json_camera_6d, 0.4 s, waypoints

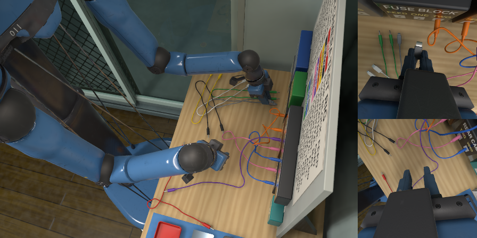R 133 111 963, 43 5 90, 78 49 -40, 28. L 339 -77 1167, 47 53 71, -38 84 -38, 15. Base. Camera 1156, -16 -47 -87
{"right": {"position": [0.133, 0.111, 0.963], "rotation": [0.458, -0.873, -0.169, 0.778, 0.485, -0.400], "gripper": 0.028}, "left": {"position": [0.339, -0.077, 1.167], "rotation": [0.796, 0.094, -0.598, -0.382, 0.844, -0.377], "gripper": 0.015}, "base": [0.000, 0.000, 0.000]}

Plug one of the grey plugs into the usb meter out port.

{"right": {"position": [0.133, 0.111, 0.963], "rotation": [0.458, -0.873, -0.169, 0.778, 0.485, -0.400], "gripper": 0.028}, "left": {"position": [0.313, -0.088, 1.061], "rotation": [0.824, 0.020, -0.566, -0.302, 0.861, -0.408], "gripper": 0.000}, "base": [0.000, 0.000, 0.000]}
